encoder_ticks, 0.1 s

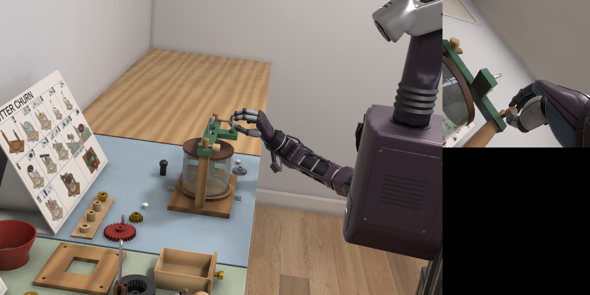R joints -4 40 31 71 -12 62 49, 451 -480 184, 99 14 1, -4 25 97, 10, tips 13 27 104, 20 50 105, 5 49 105, -8 36 47, -18 35 43. Torso joints 693. Base. Camera 157 967 710, 20 -90 -38, -96 -26 10
2004,2508,2395,2853,1910,2748,2604,10,13,27,104,20,50,105,5,49,105,-8,36,47,-18,35,43,693,0,0,2048

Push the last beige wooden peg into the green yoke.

2017,2510,2386,2847,1908,2744,2602,0,14,41,100,18,40,101,5,43,103,-8,35,48,-18,35,43,693,0,0,2048
